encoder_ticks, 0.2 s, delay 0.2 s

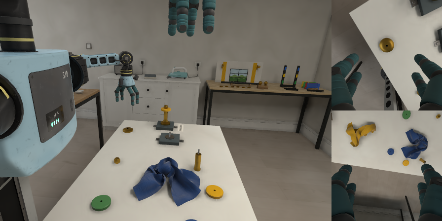R joints 156 21 -120 76 148 -107 -43, 396 -112 502, 0 0 -100, 0 100 0, 112, tips 19 -66 131, 19 66 131, -19 66 131, -19 -66 131. L joints 93 128 -87 114 -90 95 -50, 215 570 177, 0 0 -100, 80 -60 0, 92, tips 19 54 131, 19 -55 131, -19 -55 131, -19 55 131. Torso joints 687. Base. Camera 331 -474 475, 8 94 -32, 100 -8 3
3826,2285,684,2912,3729,833,1558,112,19,-66,131,19,66,131,-19,66,131,-19,-66,131,3103,3499,1056,3350,1027,3129,1476,92,19,54,131,19,-55,131,-19,-55,131,-19,55,131,687,0,0,2048

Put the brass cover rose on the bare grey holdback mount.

3826,2290,683,2924,3728,841,1561,112,19,-66,131,19,66,131,-19,66,131,-19,-66,131,3104,3500,943,3346,982,3029,1538,60,19,38,120,19,-37,120,-19,-37,120,-19,37,120,691,0,0,2048
